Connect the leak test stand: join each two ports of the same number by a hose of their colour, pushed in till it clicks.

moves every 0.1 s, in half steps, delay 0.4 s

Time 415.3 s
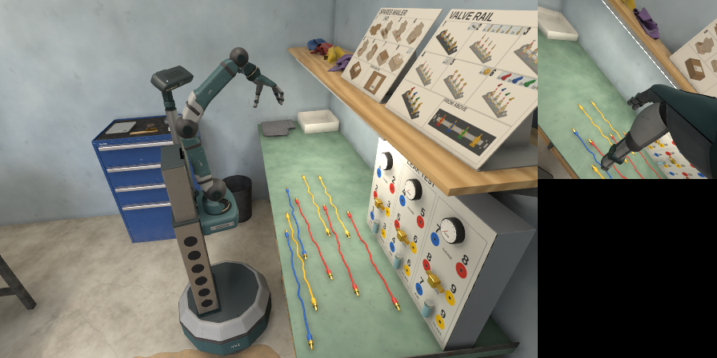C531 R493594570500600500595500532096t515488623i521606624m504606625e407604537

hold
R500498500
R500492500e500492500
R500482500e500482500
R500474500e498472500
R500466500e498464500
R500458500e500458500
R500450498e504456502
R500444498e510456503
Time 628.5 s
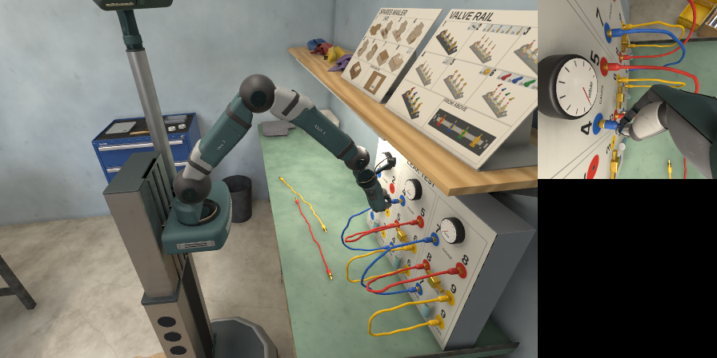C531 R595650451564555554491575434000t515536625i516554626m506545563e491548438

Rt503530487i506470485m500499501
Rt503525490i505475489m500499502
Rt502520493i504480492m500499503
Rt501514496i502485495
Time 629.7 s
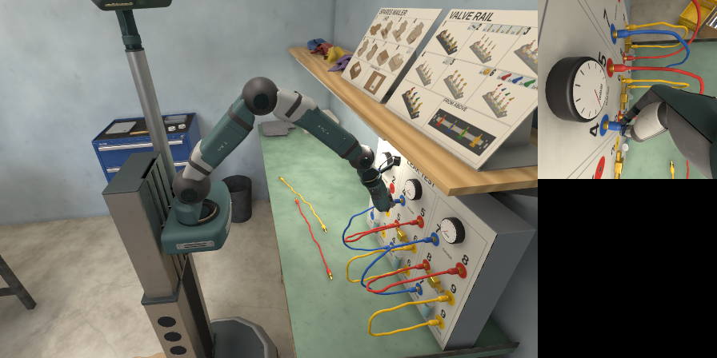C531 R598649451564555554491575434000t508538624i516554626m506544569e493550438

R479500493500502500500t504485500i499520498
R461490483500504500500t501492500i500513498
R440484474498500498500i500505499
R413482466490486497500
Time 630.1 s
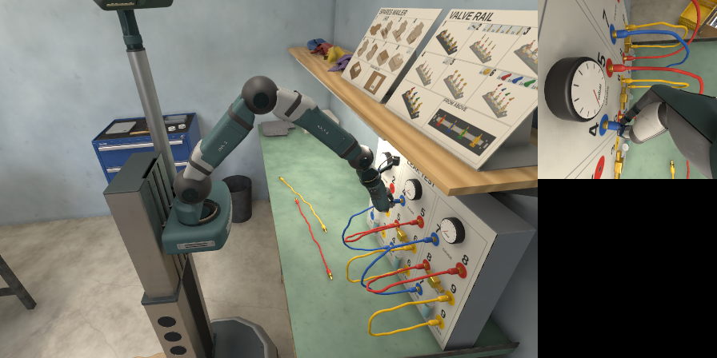C531 R597649451564555554492575434004t513532625i516559627m506544572e492549438

R393482466482474495500i500498500
R382488472477464494500
R379502485473460494500
R382518502473454494500
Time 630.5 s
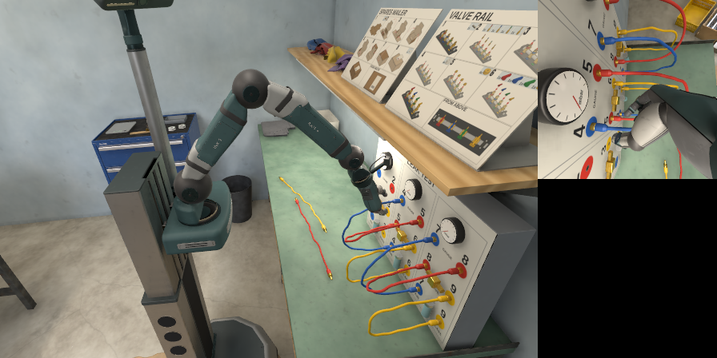C531 R590647448565554553492575434023t515521624i515575626m506544575e487545437

R392534526473450494500
R409550549471444494500
R433566567471438494500
R456576583471436492500
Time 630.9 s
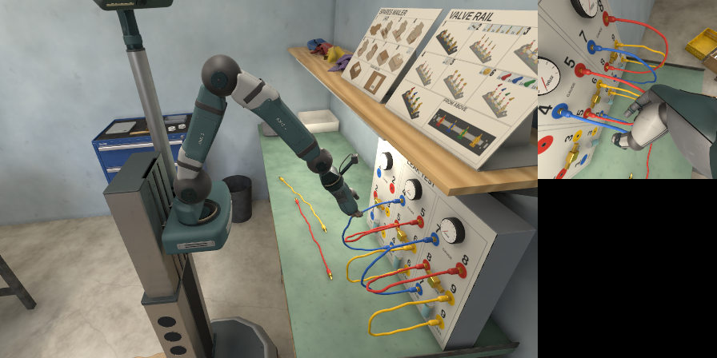C531 R563645442553561559515562423023t515521625i515573626m506544575e469535434

R475582594473434490500
R489584599473432490500
R497584602471432488500
R503584602473432486500
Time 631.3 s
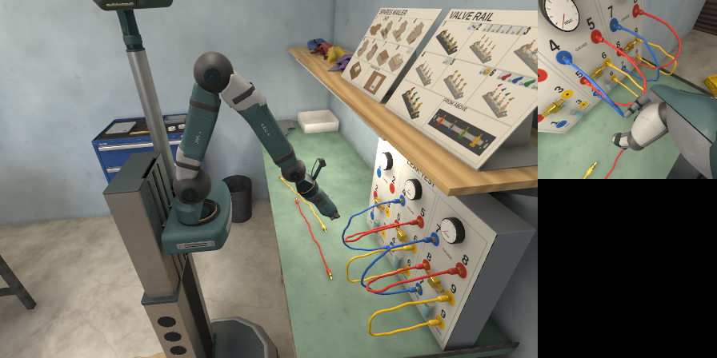C531 R545656453531572563549544425023t515521625i515573626m506544575e465533436

R507584604473434484500
R511586601473436484500
R511588597475438482500
R510592589475442482500
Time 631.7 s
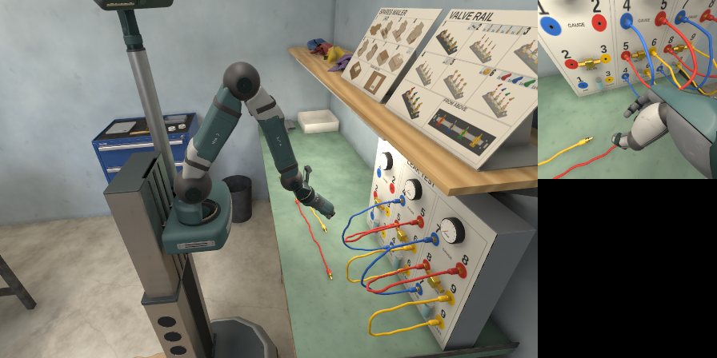C531 R542673472508582556583526450023t515521625i515573626m506544575e480541445

R509592576477448482500
R508586554483462485500
R504570534489476491500
R503550516496490494500
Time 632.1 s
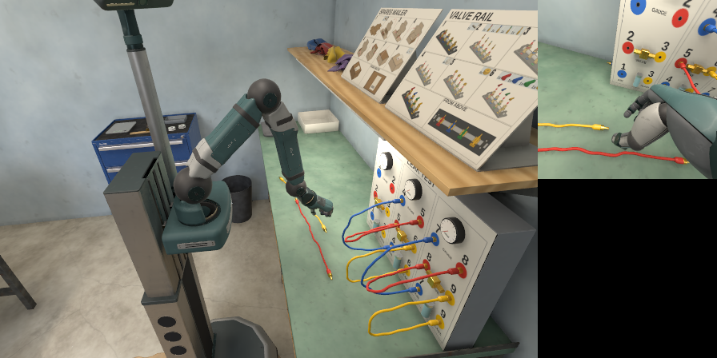C531 R544689488497591542598511484023t515521625i515573626m506544575e494556458

R502530506
R500514502
R500504500500500500500
hold
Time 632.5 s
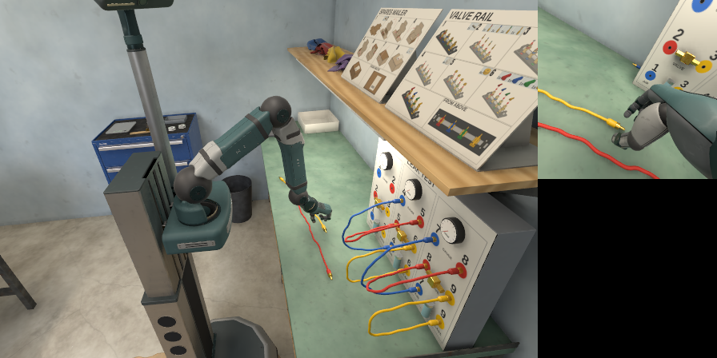C531 R545706499496596528599501512023t515521625i515573626m506544575e502571468

hold
hold
R505506512t500506500i500494500
R512510525500496500500
R519520539500494500500i500494500
